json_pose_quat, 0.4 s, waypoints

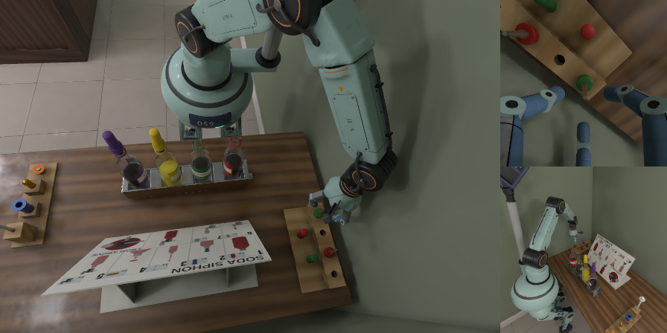R 419 319 112, 0 0 -100, -97 -26 0, 54, tips 0 -35 147, 31 18 146, -31 17 147. Base. Camera 613 -6 811, -43 15 -89, 12 99 10
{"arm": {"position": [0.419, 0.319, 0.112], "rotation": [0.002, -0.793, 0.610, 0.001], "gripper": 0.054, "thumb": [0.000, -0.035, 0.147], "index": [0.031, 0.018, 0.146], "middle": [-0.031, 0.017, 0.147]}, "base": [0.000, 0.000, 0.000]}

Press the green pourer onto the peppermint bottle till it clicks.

{"arm": {"position": [0.419, 0.318, 0.071], "gripper": 0.039, "thumb": [0.000, -0.027, 0.147], "index": [0.025, 0.014, 0.146], "middle": [-0.023, 0.013, 0.147]}}
